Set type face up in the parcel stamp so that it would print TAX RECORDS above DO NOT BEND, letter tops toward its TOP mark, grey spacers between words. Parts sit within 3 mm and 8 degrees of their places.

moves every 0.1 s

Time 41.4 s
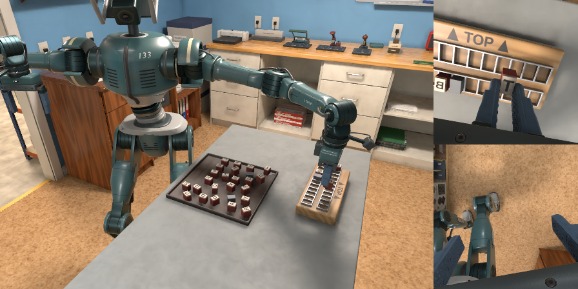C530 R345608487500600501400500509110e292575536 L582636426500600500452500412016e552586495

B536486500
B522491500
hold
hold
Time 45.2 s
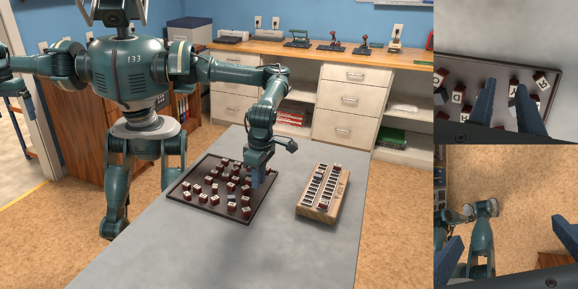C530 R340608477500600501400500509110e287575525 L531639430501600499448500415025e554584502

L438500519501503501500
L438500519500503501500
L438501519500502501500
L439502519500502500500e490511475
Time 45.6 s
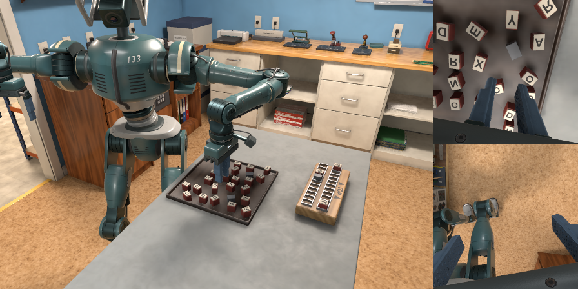C530 R340608477500600501400500509110e287575525 L505639438500600500445500417025e552587496

L440504518500502500500e487511470
L448510516500502501500e485515472
L459516513501502501500e485517476
L473516509
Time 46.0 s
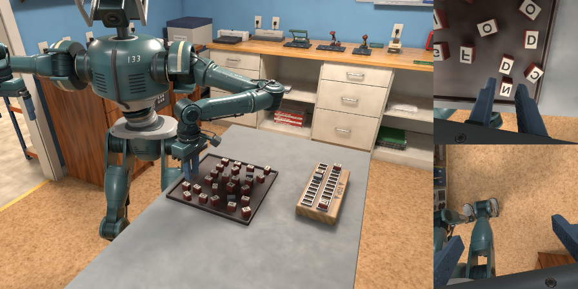C530 R340608477500600501400500509110e287575525 L483643445501600500442500418025e546593485

L486511504
hold
L499501500
L500500500
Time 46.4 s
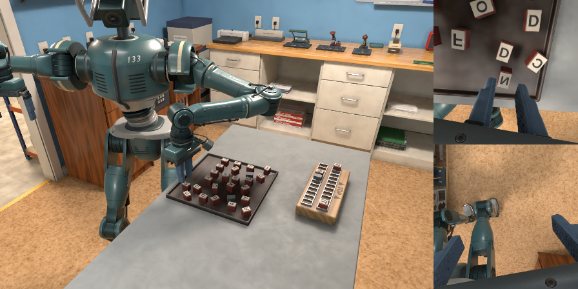C530 R340608477500600501400500509110e287575525 L479646446500600500442500418025e544595482

hold
L500501500
L501505501
L502509501
L501513501
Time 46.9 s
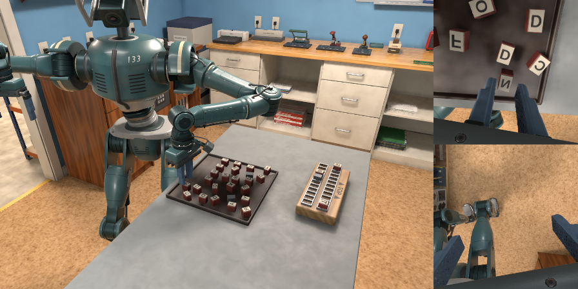C530 R340608477500600501400500509110e287575525 L480648446500600500442500418025e545595483

L500515500
L500512500
L500508500
hold
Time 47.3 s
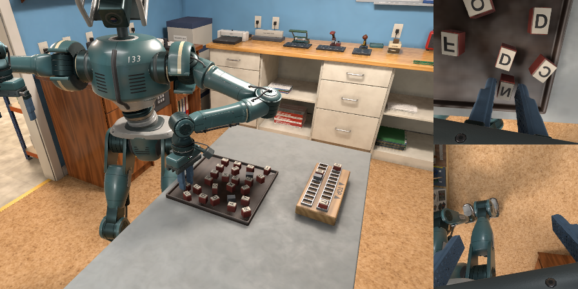C530 R340608477500600501400500509110e287575525 L480653446500600500442500418025e544597483

L500502500500500500485
hold
hold
hold
L500499500
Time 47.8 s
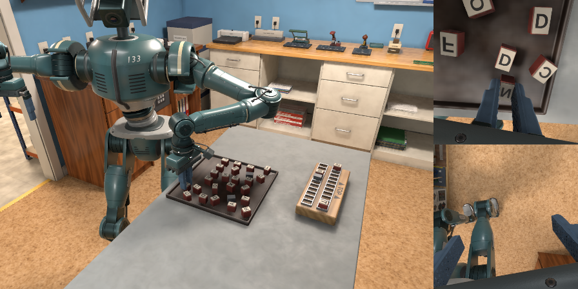C530 R340608477500600501400500509110e287575525 L480653446500600500442500418016e544597483

L500493500500500500493
L500484500
L500471500
L501462499
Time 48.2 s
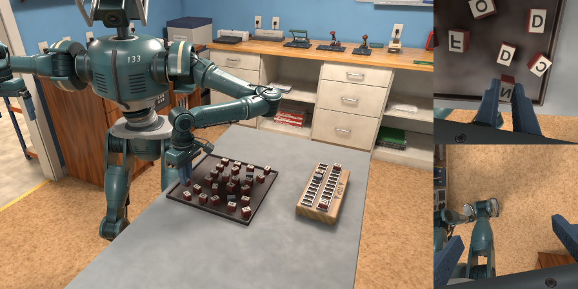C530 R340608477500600501400500509110e287575525 L480646446500600500442500418016e545595483

L507467499500500500500
L515479498
L531490496500499500500
L546497493500498500500
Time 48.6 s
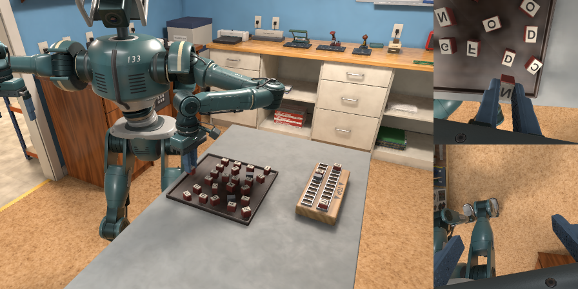C530 R340608477500600501400500509110e287575525 L486636445500600500443500418016e548590487

L557501493500498500500
L565501491500498500500
L567500491500498500500
L568500491500497499500
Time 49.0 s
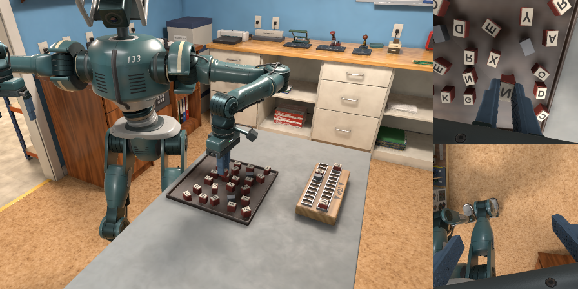C530 R340608477500600501400500509110e287575525 L513636442499600500445500416016e555582504

L566500491500497499500
L567500491500498499500
L568500491500498499500
L568500491500497499500
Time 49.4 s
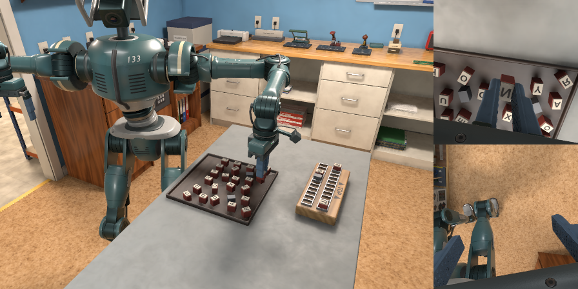C530 R340608477500600501400500509110e287575525 L542636439500600500448500414016e556578512

L566500491
L565501491500498500500
L556503492500498500500
L545505494500498499500
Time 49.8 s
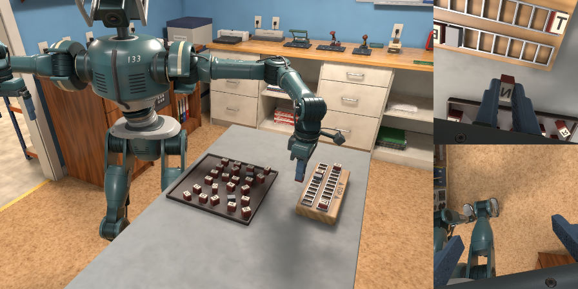C530 R340608477500600501400500509110e287575525 L569636435499600500451500413016e555580509

L528504495
L514503497
L505502498
L501501499
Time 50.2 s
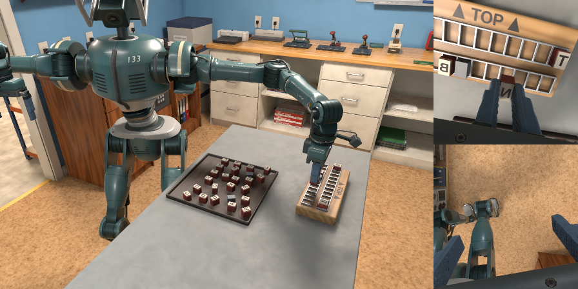C530 R340608477500600501400500509110e287575525 L577638434500600500452500412016e555581506

hold
hold
hold
L499507500
L499514500
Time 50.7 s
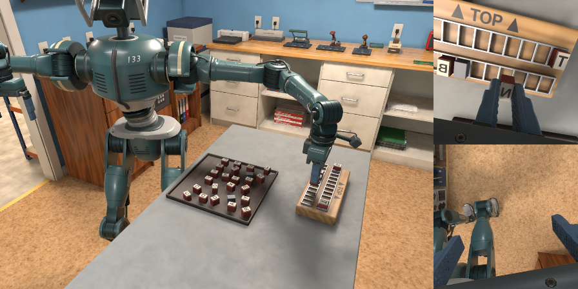C530 R340608477500600501400500509110e287575525 L577639434500600500452500412016e555582506

L500516500500499500500
L500513500
L500510501
L500508500
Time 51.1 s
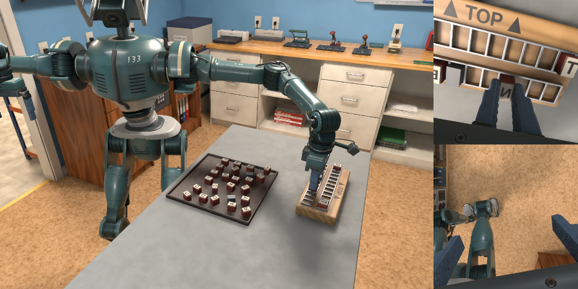C530 R340608477500600501400500508110e287575525 L577644434500600500453500412016e555582506

L500507500
hold
hold
L500501500500500500510
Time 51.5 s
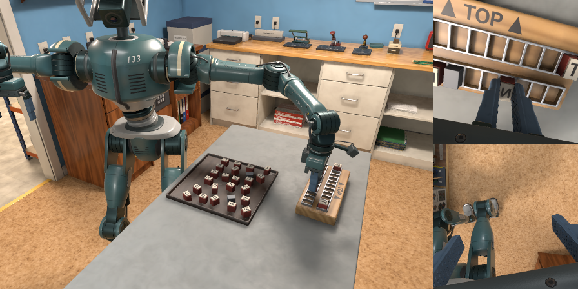C530 R340608477500600501400500509110e287575525 L577646434500600500453500412016e555583506

L500501500500500500509
hold
hold
L500496500
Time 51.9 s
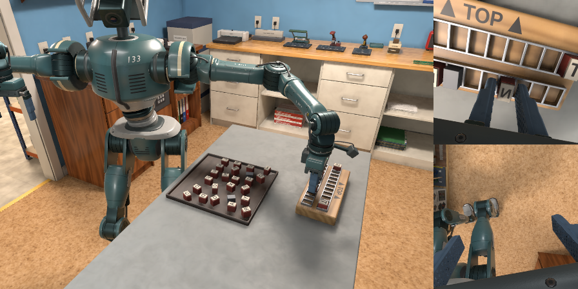C530 R340608477500600501400500509110e287575525 L577646434500600500453500412025e555583506

L500490499
L498485499500502500500
L495483499500504500500
L486486497500509500507
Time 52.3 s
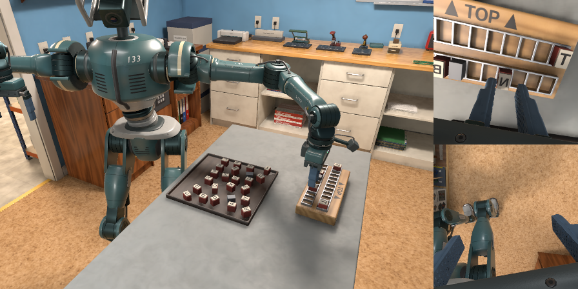C530 R340608477500600501400500509110e287575525 L575640434500600500449500414025e555582506

L472492495500518501500
L457498492500528501500
L445501490500536500500
L438501488500540500500
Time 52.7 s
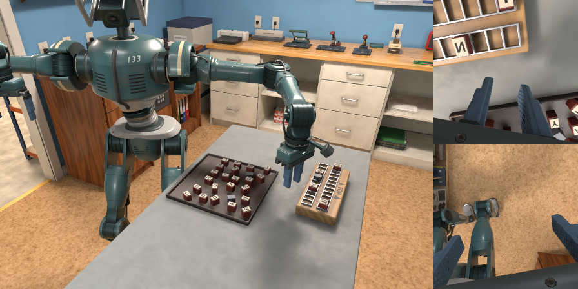C530 R340608477500600501400500509110e287575525 L556639430501600499417500444032e555582506

L436500487501542501500e497506483
L436500487501542501500
L437502488500541501500
L441508489500538501500
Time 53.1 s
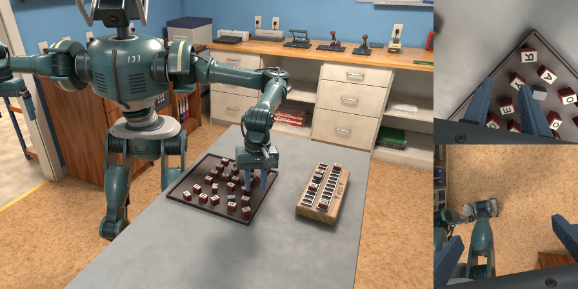C530 R340608477500600501400500508110e287575525 L529639424501600500400501503032e552585497

L451514491500532501500
L465516494500523501500
L479513496500513501500
L491508498500505500500
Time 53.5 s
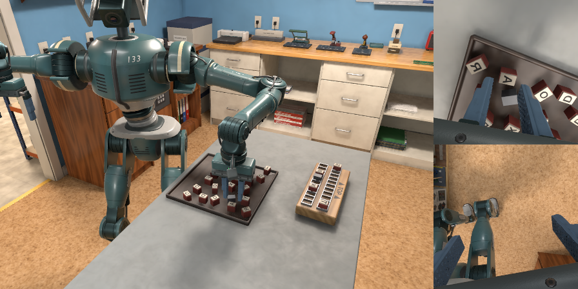C530 R340608477500600501400500508110e287575525 L516645422500600500405500531032e549590489

hold
hold
hold
L500504500
L500509500
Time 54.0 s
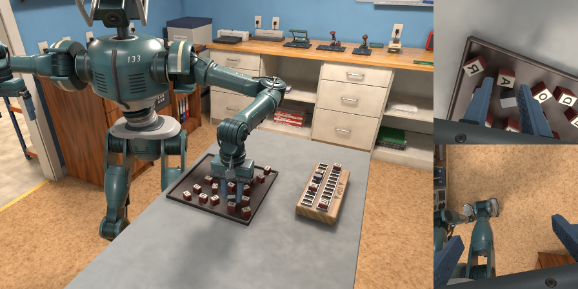C530 R340608477500600501400500509110e287575525 L515646422500600500405500532032e549591489

L500514500
L500515500
L500512500
L500508500
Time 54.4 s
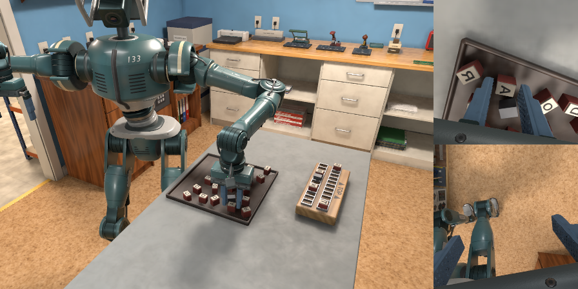C530 R340608477500600501400500509110e287575525 L515652422500600500405500532032e548592489

L500504500
L500502500500500500484
hold
hold
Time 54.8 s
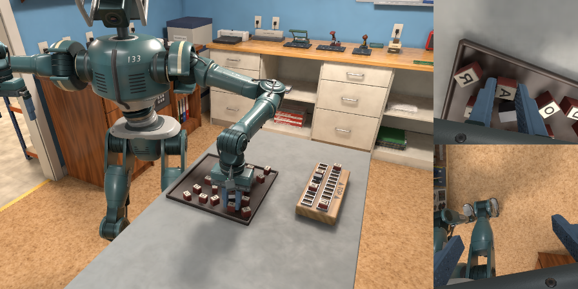C530 R340608477500600501400500509110e287575525 L515653422500600500405500532024e548592489

hold
L500498500
L500492500500500500491
L500484500
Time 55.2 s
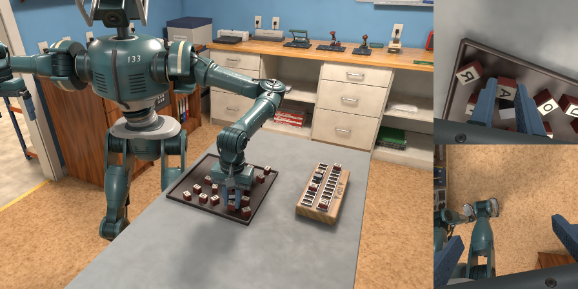C530 R340608477500600501400500509110e287575525 L515651422500600500405500532023e548592489

L500471500
L501463500500499500500
L504468499500495500500
L509479499501489500500
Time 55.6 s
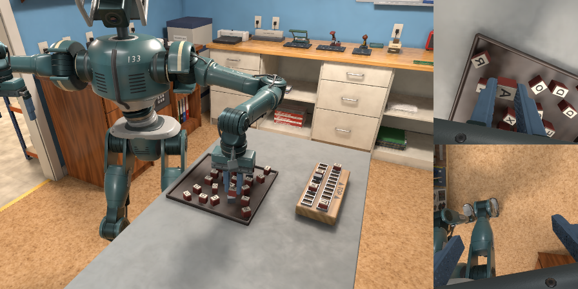C530 R340608477500600501400500509110e287575525 L516638422500600500404500527023e549589489

L518491499501477500500
L527497499500466500500
L535500499499456499500
L539500499499451499500
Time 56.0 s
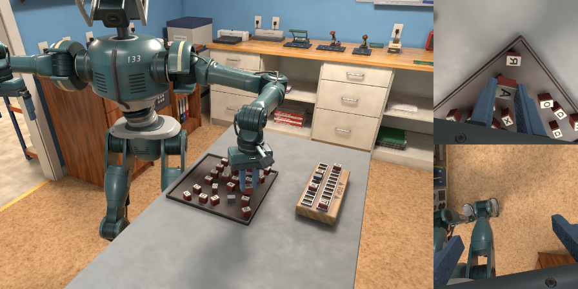C530 R340608477500600501400500508110e287575525 L528636421500600500404500473023e550587492

L539500498500449499500
L540500498500448499500
L540501498500449499500
L540500499499449499500
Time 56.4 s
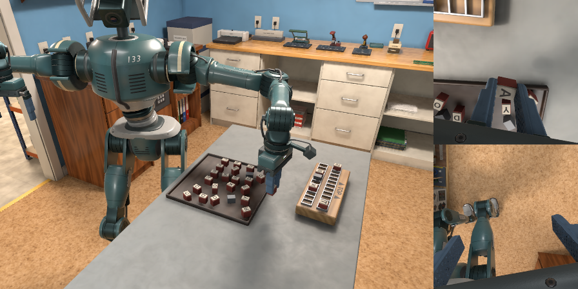C530 R340608477500600501400500509110e287575525 L545636421500600500448500414023e552586495

L540500498500448499500
L540500498500448499500e500496499
L540500498500448499500
L540499498499448499500
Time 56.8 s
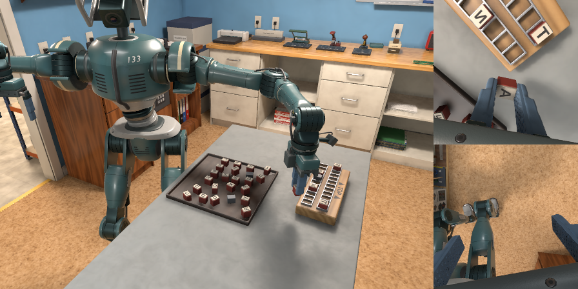C530 R340608477500600501400500509110e287575525 L563636420499600500523500403023e552585495

L539501499500449499500
L538501498500450499500
L534503499500456499500
L526504499500465499500
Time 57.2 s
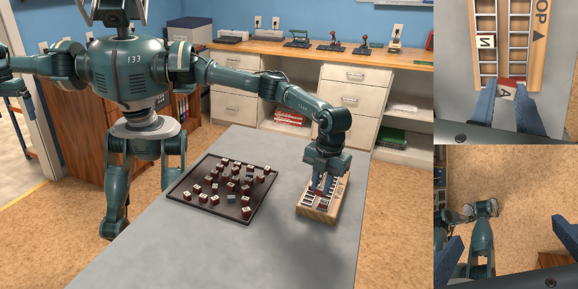C530 R340608477500600501400500509110e287575525 L578637420499600500579501439023e550586490

L517503499500477499500
L509503499500488499500
hold
hold
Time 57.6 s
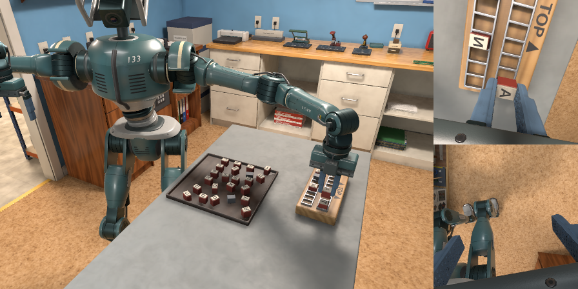C530 R340608477500600501400500509110e287575525 L581638420500600500588500452023e548587487

hold
L500507501500500500500
L501513502
L501515502
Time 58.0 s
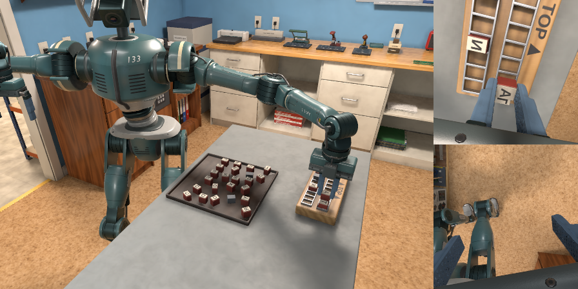C530 R340608477500600501400500509110e287575525 L582641420500600500588500452023e548588487

L501513501
L500511500
L499508499
hold
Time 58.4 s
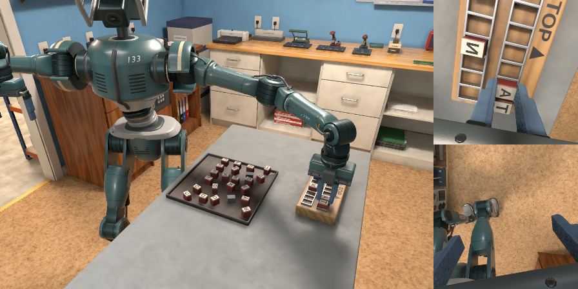C530 R340608477500600501400500508110e287575525 L582646420500600500588500452023e548589487

hold
hold
L500501500500500500510
L500501500500500500505
hold
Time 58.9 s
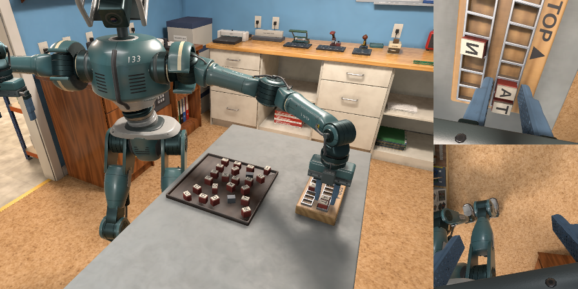C530 R340608477500600501400500509110e287575525 L582646420500600500588500452028e548589487

hold
L500496500
L500490500
L499485501
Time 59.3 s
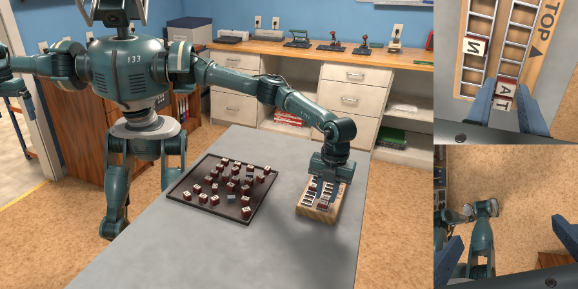C530 R340608477500600501400500509110e287575525 L581643420500600500588500452028e548589488

L496483503500502500500
L487486507500507500497
L473493514500514501500
L460499522500520501500
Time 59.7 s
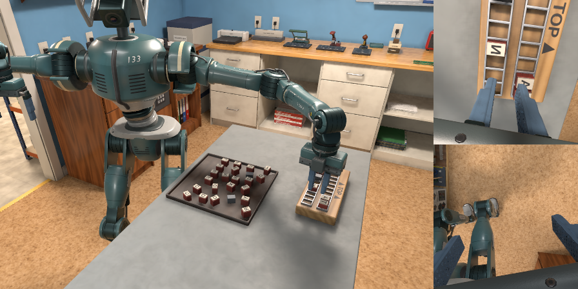C530 R340608477500600501400500509110e287575525 L573639424500600500580500440025e551586495

L449500529500526501500
L442500533500529501500
L439500534501530501500
L439500534501531501500
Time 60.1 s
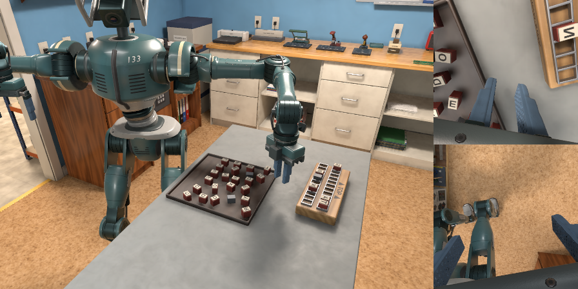C530 R340608477500600501400500509110e287575525 L549639438501600500549499413025e556579511

L439500534501531501500
L440501534501530502500
L439502534501531502500
L444507531500529501500
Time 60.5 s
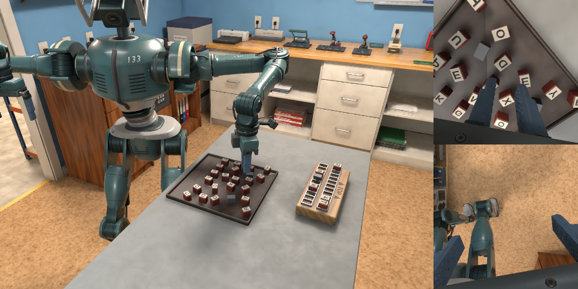C530 R340608477500600501400500509110e287575525 L524639452501600500506500400025e556573518

L453514526500524501500
L466516519500517501500
L480513511500510501500
L491507505501505501500
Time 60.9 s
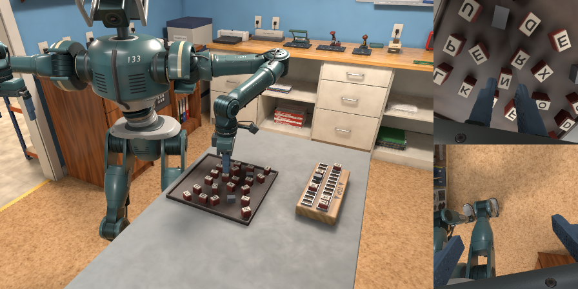C530 R340608477500600501400500508110e287575525 L511645458500600500485500401025e556574517

L497503501
hold
L500500500
hold
L500503500
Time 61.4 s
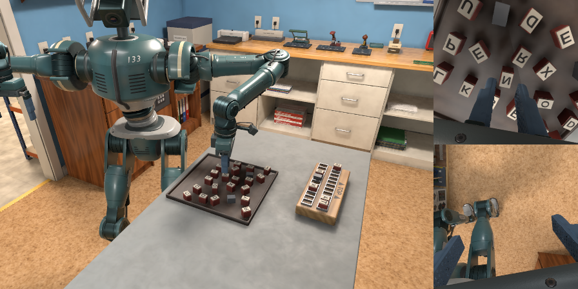C530 R340608477500600501400500509110e287575525 L511645459500600500484500401025e556575516

L501507500
L501512500
L500514499
L500514500
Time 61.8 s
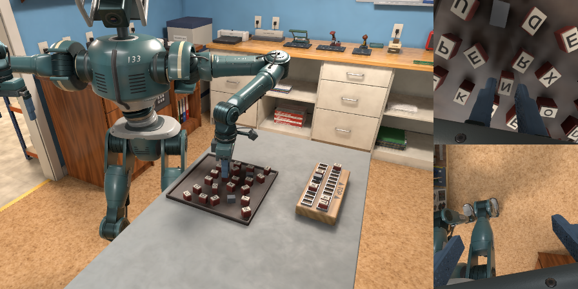C530 R340608477500600501400500509110e287575525 L511650458500600500484500401025e556576515

L500510500
L500506500
hold
L500501500499499500485
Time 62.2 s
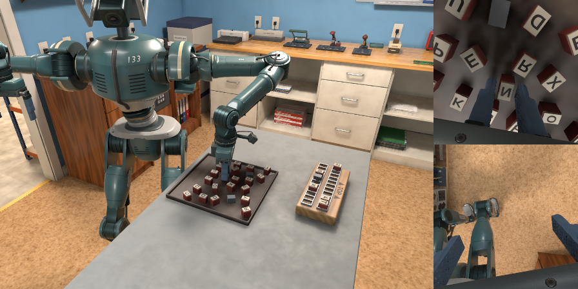C530 R340608477500600501400500509110e287575525 L511653458500600500484500401023e556576514

hold
L501500500500500500500
hold
L500496500
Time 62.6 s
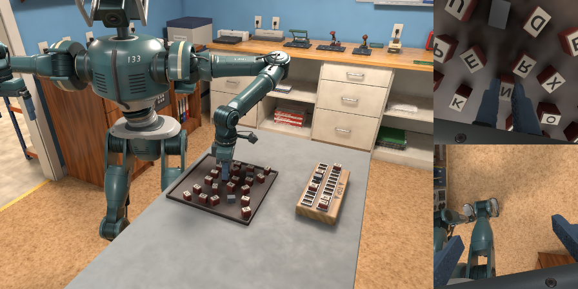C530 R340608477500600501400500509110e287575525 L511653458500600500485500401016e556576515

L500489500500500500493
L500478500
L500465499
L503464500e500498508
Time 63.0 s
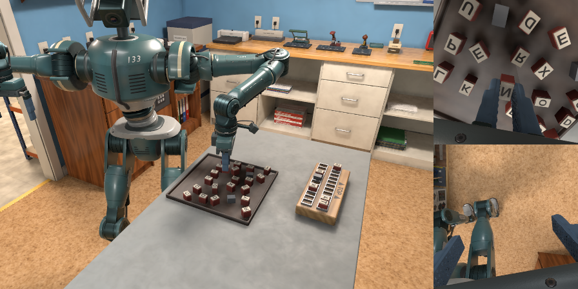C530 R340608477500600501400500509110e287575525 L511642458500600499485499401016e556574517

L509473500500501500500e500498511
L522486501500503500500e499492516
L538495502501505500500e498485522
L551499502501506500500e497484525
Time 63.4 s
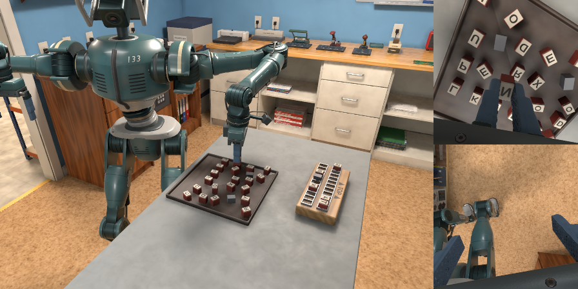C530 R340608477500600501400500508110e287575525 L523636459499600500479500402016e556570524

L559500502500507500500
L564500502500508499500
L566500503500508499500
L567500502500508499500
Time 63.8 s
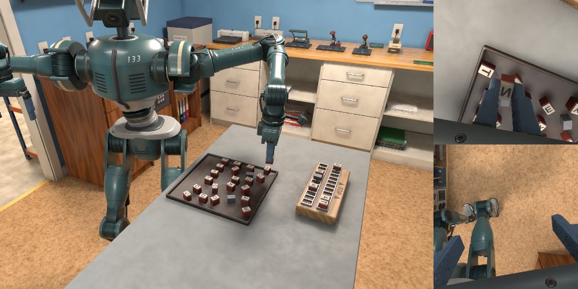C530 R340608477500600501400500509110e287575525 L550636460500600500469500405016e554565533

L565500502500508500500e500502503
L566500502500508500500e501505499
L564501502500508499500e502507493
L559502502500508499500
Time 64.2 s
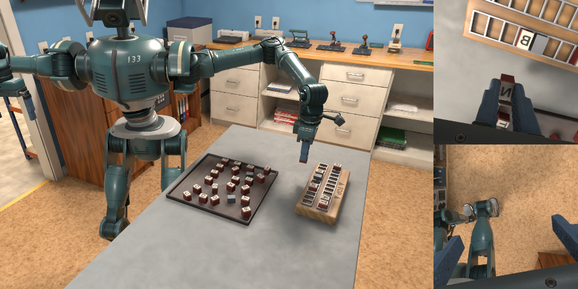C530 R340608477500600501400500509110e287575525 L578636462499600500458500409016e554567532

L550504501500507499500
L537505501500505499500
L520504500
L508502500500501500500
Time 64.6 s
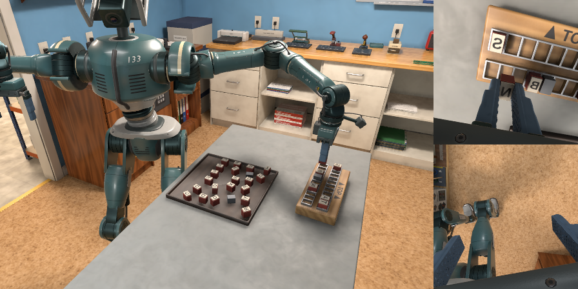C530 R340608477500600501400500509110e287575525 L591638462500600500453500412016e555569527

L502501500
hold
hold
hold
L500507499500501500500
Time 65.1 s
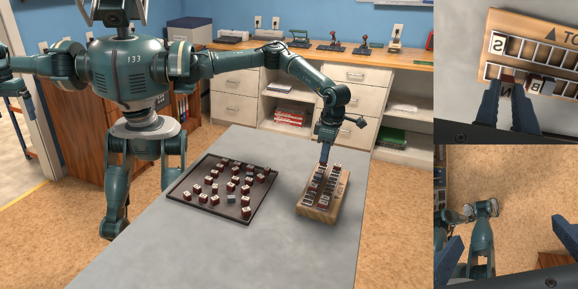C530 R340608477500600501400500509110e287575525 L592638462500600500453500412016e555570526

L500514499
L500515500
L500513501
L500510500
